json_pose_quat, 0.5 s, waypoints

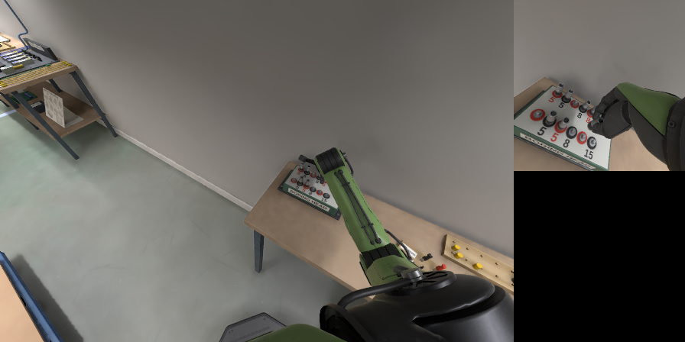R 521 -419 150, 1 -2 -100, 59 -80 3, 6, tips 15 37 125, 24 58 125, 6 58 125, -10 43 56. Base. Head -17 49. Camera 127 -23 755, 63 -20 -75, -30 -96 0
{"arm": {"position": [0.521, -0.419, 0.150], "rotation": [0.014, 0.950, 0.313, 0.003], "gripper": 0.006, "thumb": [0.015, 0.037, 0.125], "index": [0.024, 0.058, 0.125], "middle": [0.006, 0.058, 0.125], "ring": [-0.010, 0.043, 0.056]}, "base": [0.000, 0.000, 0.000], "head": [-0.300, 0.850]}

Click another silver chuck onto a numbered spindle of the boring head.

{"arm": {"position": [0.519, -0.421, 0.150], "rotation": [0.014, 0.950, 0.313, 0.004], "gripper": 0.000, "thumb": [0.015, 0.053, 0.119], "index": [0.022, 0.051, 0.123], "middle": [0.006, 0.047, 0.119]}, "base": [0.004, 0.000, 0.032], "head": [-0.297, 0.850]}
